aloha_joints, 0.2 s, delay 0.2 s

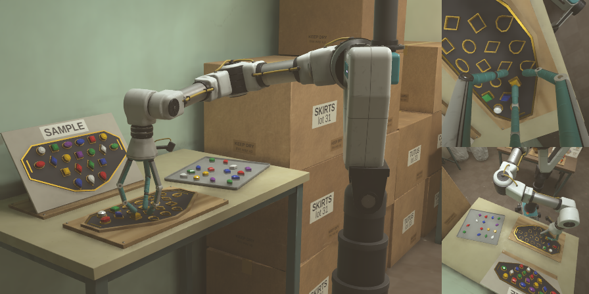R joints 80 30 -91 101 78 -84 -21, 584 -66 39, 2 1 -100, -3 100 1, 33, tips 0 -24 200, 20 12 199, -19 10 197. Torso joints 386. Base. Camera 156 1377 569, 14 -96 -23, -99 -15 0
[1.393, 0.528, -1.588, 1.754, 1.362, -1.473, -0.362, 0.19, 0.000, -0.024, 0.200, 0.020, 0.012, 0.199, -0.019, 0.010, 0.197, 0.386, 0.000, 0.000, 0.000]

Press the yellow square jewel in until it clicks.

[1.397, 0.531, -1.586, 1.749, 1.382, -1.488, -0.372, 0.21, 0.000, -0.023, 0.200, 0.020, 0.011, 0.199, -0.024, 0.015, 0.203, 0.385, 0.000, 0.000, 0.000]
